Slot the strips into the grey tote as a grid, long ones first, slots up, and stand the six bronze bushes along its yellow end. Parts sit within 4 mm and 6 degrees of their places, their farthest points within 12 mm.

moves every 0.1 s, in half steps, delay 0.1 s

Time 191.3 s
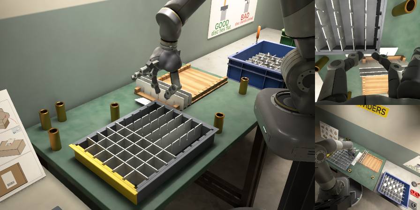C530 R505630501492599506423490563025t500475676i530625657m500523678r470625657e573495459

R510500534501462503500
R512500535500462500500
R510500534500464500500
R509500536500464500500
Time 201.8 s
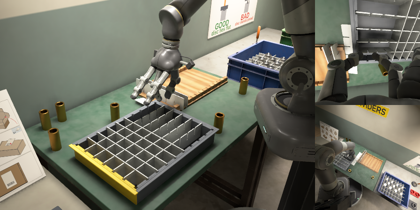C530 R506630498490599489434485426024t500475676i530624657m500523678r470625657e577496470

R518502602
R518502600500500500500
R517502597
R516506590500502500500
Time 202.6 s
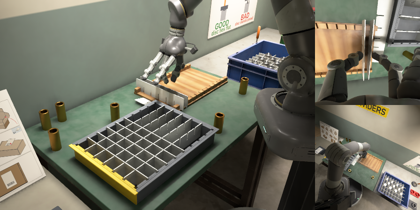C530 R513634535489599487434483427024t500475676i530624657m500523678r470625657e573504488

R499508502
hold
R500500500
hold
R498502499t500504500m500497500
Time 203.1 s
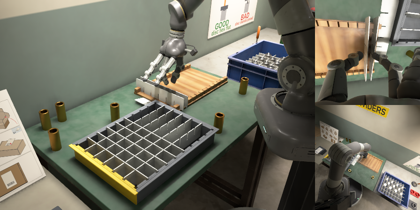C530 R513636536489599487434483427024t500475676i530625657m500523678r470625657e572504489

R488514504m500496500
R479528509t500504500
R481534510t500504500m500496500
R491534507t500504500m500496500
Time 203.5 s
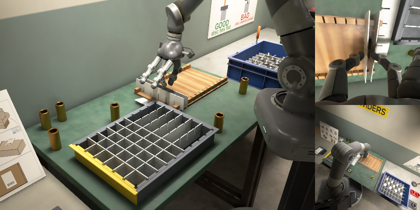C530 R510641537489599487434483427016t500480676i530625657m500519678r470625657e569507492

R500526506t500504500m500496500
R503518503t500504500m500496500
Rt500504500m500496500
R499502497t500504500m500496500
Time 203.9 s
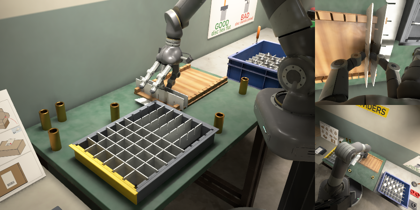C530 R510645538489599487434483427007t500484675i530625657m500514678r470625657e567509495

R497500497t500504500m500496500
R497500497t500504500m500496500
Rt500504500m500496500
Rt500503499i500499501m500495498r500499501
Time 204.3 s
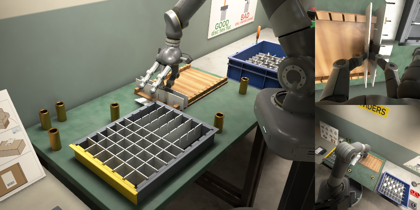C530 R509645538489599487434483427000t500487676i530625657m500511678r470625657e567509494

Rt500511495i500495505m500482491r500495505
R500498500t500519490i500493506m500470483r500493506
R500488500t500521489i500493506m500468481r500493506
R500472500t500522488i500492506m500468481r500491507
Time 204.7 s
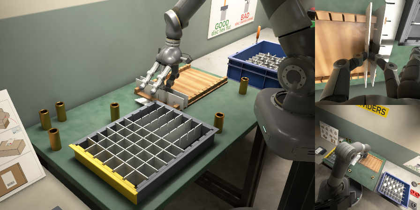C530 R509644538489599487434483427000t500489675i530618662m500508677r470617664e567509494

R501450498t500521489i500492506r500493505
R500430496i500492506r500495504
R498424484i500492505r500498501
R497432464i500492505
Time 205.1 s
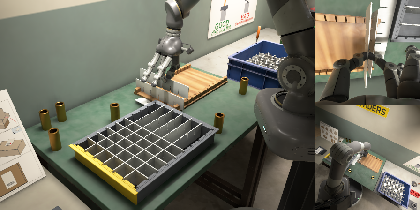C530 R509630536489599488434483427000t500489675i530609669m500508677r470608670e572503487

R497456436
R496478412i500493504r500496502
R493492398r500494503
R495498395
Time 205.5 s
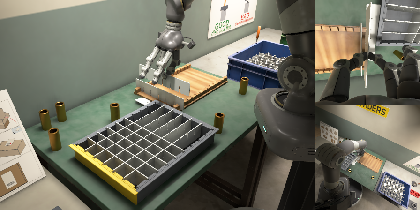C530 R508624518489599488434483427000t500489675i530601674m500508677r470605672e577497476

R496500397i500497501r500494503
R495500395r500494503
R495500395498500499500i500497501r500494503
R494500396i500496501r500495502
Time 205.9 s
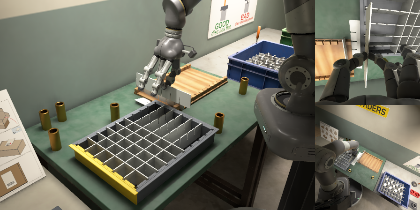C530 R507624495489599488434484427000t500489675i530598675m500508677r470598675e581494466

R494500396
R496500397
R495500399498500499500
R495502405
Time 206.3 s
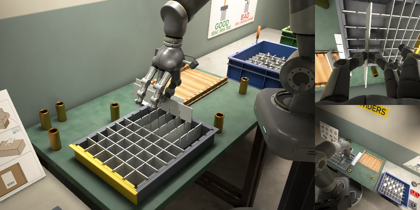C530 R506624472489599488434484427000t500489675i530594676m500508677r470595676e585492458

R497516428
R498526450
R499528476
R499522491
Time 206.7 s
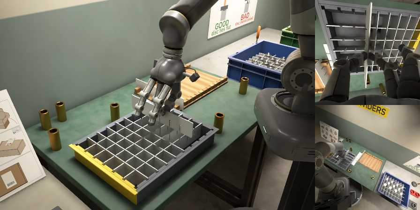C530 R505629460490599487434484427000t500489675i530594676m500508677r470595676e582492457

hold
R500502500500500500500
hold
hold
R499504502
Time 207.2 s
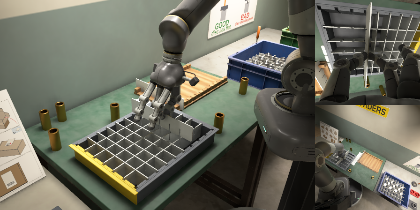C530 R505630460490599487434484427000t500489675i530594676m500508677r470595676e581492457

R501510503498500499500
R502516501
R502520501
R500524500
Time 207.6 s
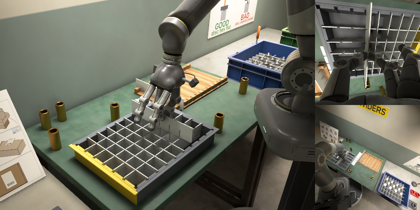C530 R505633460490599486433483427000t500489675i530594676m500508677r470595676e579493459

R500526500
R499526502
R500524500
R500522500
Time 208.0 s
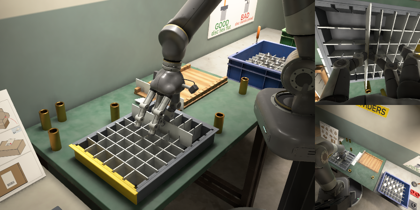C530 R505638460490599486434483427000t500489675i530594676m500508677r470595676e575495461

R497524501
R497524501
R500522500
R500520500
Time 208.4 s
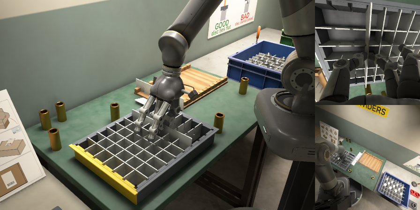C530 R505643460490599486434483427000t500489675i530594676m500508677r470595676e571496463

R500516500501500503500
R500514500
R500512500501500503500
R500508500
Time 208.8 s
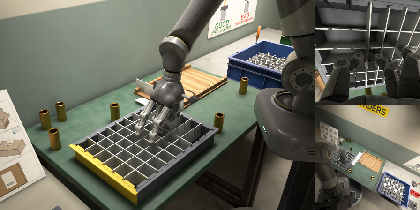C530 R505646460489599487434483427000t500489675i530594676m500508677r470595676e569497464

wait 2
R500502500t500516492m500475487
R500500500t500505498m500491497
Rt500499500m500501500
R500496500t500498500m500502500
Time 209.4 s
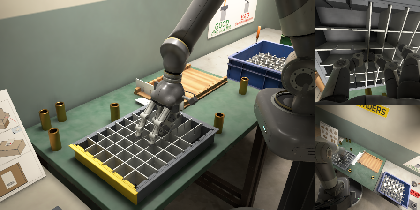C530 R505646460488598487434483427000t500488675i530595676m500510677r470595676e569497463

R500486500t500497500m500503500
R499470502t500496500m500503500
R501446509t500489500i500513493m500511500r500514493
R502432522i500520489m500510500r500520489
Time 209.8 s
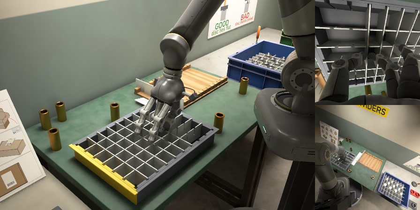C530 R505640461488598487434483427008t500483675i530597675m500515678r470598675e575495461

R502442555r500522486
R503462585t500496501i500517489r500515489
R501482606i500511492r500511491
R503494611i500509493
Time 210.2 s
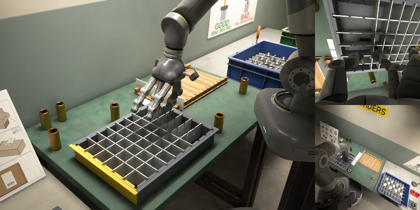C530 R506630478488598487434482427023t500476676i530620661m500522678r470620661e580493463

R506500610r500504497
R505502612r500502498
R503502611
R504500609
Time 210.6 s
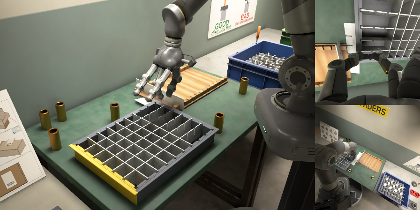C530 R507630502488598487434482427024t500475676i530625657m500522678r470624658e577496472

R505502607
R502506602
R503514585
R503520564
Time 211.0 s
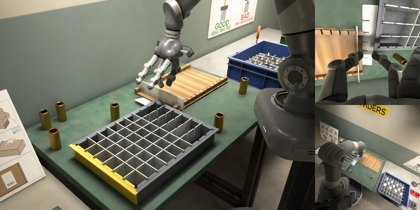C530 R508632524489598486434482427024t500475676i530624657m500522678r470624657e573501483

R500522537
R500520515
hold
hold
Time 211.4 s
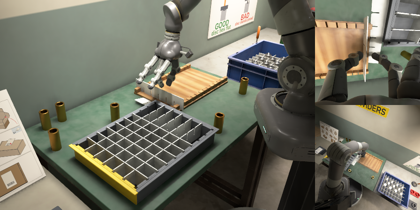C530 R508636529489598487434483427024t500475676i530624657m500522678r470624657e571504487

R500500500
hold
R497502501t500505500m500497501
R490514504503500499500t500506500m500496501
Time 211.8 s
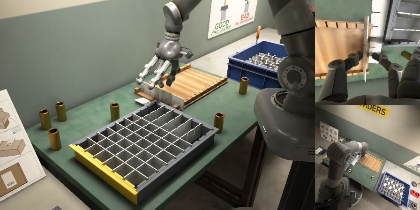C530 R508636529489598487434483427023t500476676i530624657m500522678r470624657e571504487

R481526510506500496500
R483532510t500506500m500494500
R490532509503500499500t500506500m500494500
R498526506t500506500m500494500
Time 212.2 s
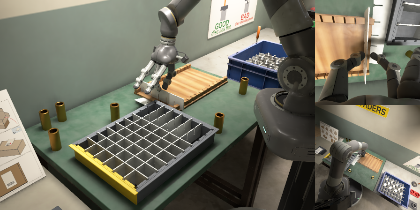C530 R505642532491599490433486427010t500483676i530624657m500516679r470624657e566508490

R499518502t500506500m500494500
Rt500506500m500494500
R501502498t500503499m500497499
R499500497t500508496i500498501m500486493r500498502
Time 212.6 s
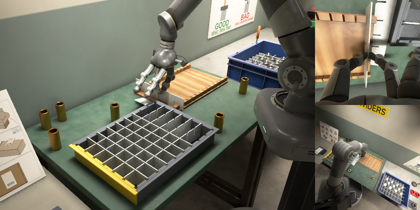C530 R505645532490599490434486427000t500488676i530624657m500511679r470624657e565509491

R499500497t500516492i500495504m500474486r500495504
Rt500522488i500493506m500466480r500493506
Ri500492506m500468481r500492506
Rt500522488i500492506m500467481r500492506
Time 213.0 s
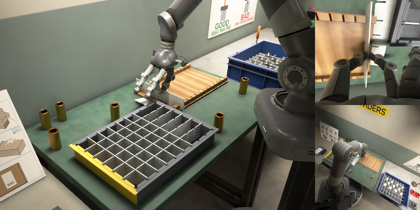C530 R504645532491599490433486427000t500489675i530618663m500509677r470618662e565508491

R498498499i500492506r500492506
R501488498i500492505r500492505
R501472498i500492505r500492505
R500450500i500492505r500492505
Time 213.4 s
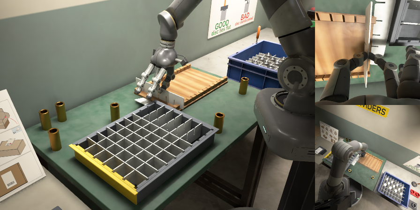C530 R505642531490599490433486427000t500489675i530607670m500509677r470608669e566507490

R499432497i500492505r500492505
R501428486i500492504r500492504
R504432467i500495502r500491504
R507454440
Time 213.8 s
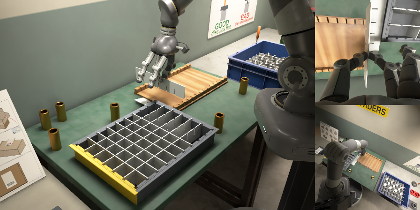C530 R505627528490599490434486427000t500489675i530598675m500509677r470598674e572501482

R510476416i500496501r500496502
R511492401498500499500
R513498397
R513500397
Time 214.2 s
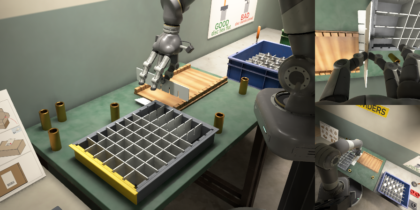C530 R507624508490599490433486427000t500489675i530594676m500509677r470595676e579495470

R513500397498500499500
R513500397
R512500399
R511500401496500499500
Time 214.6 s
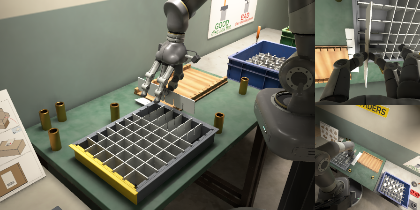C530 R510624485490599490433486427000t500489675i530594676m500509677r470594676e585492461

R511504408
R509516430
R506526453
R501526475497500501500
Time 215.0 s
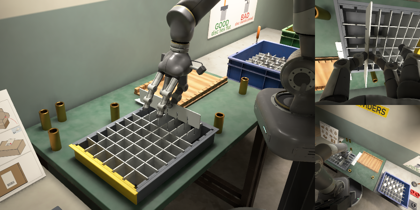C530 R512627469491599489433486427000t500490675i530594676m500509677r470594676e587491456

R499520491
R501512498
hold
hold
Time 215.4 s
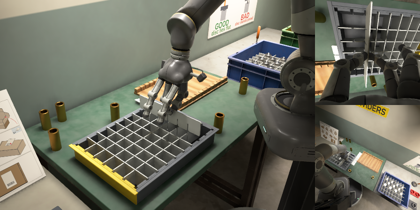C530 R512630467490599488433485427000t500490675i530594676m500509677r470594676e585491457

R499498502
hold
hold
R501504503497500503500
R501508503496500505500
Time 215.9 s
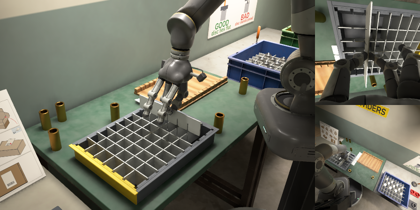C530 R512630468490599488433484427000t500490675i530594676m500509677r470594676e585492458

R501514503497500503500
R502520501
R502526501
R502526501
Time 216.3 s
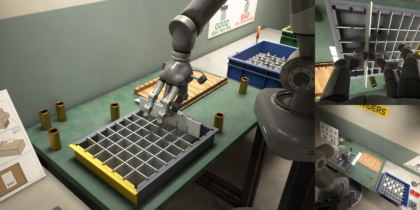C530 R512634468488598486434481427000t500490675i530594676m500509677r470594676e582492460

R500524500
R498524499
R498522499
R500522500
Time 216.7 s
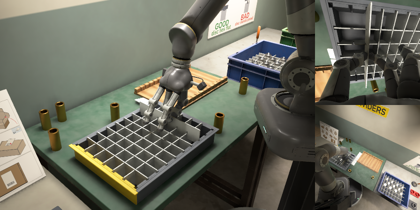C530 R512639468488598485434481428000t500490675i530594676m500509677r470594676e578494462

R502522501
R500522500
R497520501501500503500
R499518502
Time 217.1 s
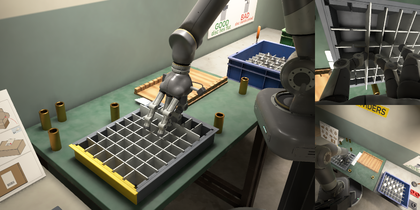C530 R512644468488598486434481427000t500490675i530594676m500509677r470594676e575495464

R502512501
R500510500501500503500
R500508500
hold
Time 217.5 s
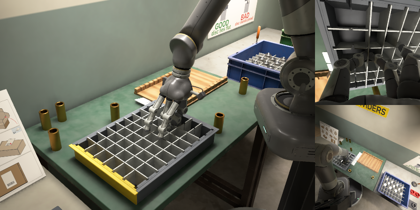C530 R512647468486598486434481427000t500490675i530594676m500509677r470594676e574496465

hold
Rt500511495m500483492
R500500500t500500501m500499500
R500498500t500498500m500501500
R500496500t500497500m500502500
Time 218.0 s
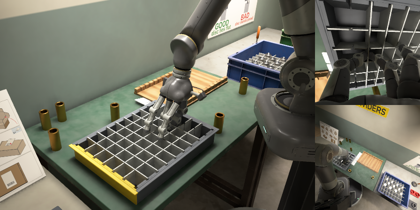C530 R512646468486598486434481427000t500488676i530594676m500511678r470594676e574496465

R500486500t500497499m500503499
R499470502t500492500i500509496m500508500r500509496
R499448504500506500500t500489500i500519490m500511500r500519490
R497434507500514500500r500520489
